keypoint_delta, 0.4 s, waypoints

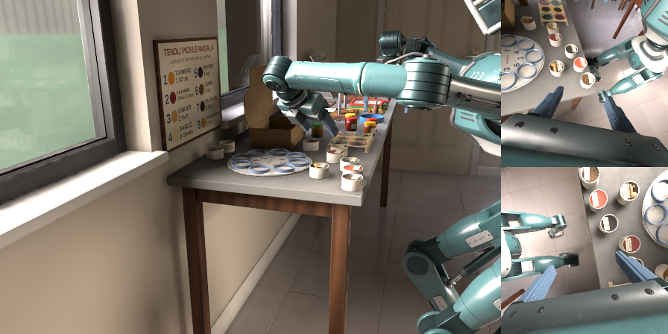R 416 247 1358, -9 97 -24, -94 -1 33, 110. L 167 241 1076, 51 71 49, 69 0 -72, 76. Base. Camera 431, -1 30 95, 100 3 0

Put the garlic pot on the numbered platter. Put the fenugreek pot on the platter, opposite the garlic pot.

R499501502502498499502500497 L501500501499500500499500500 B592430424
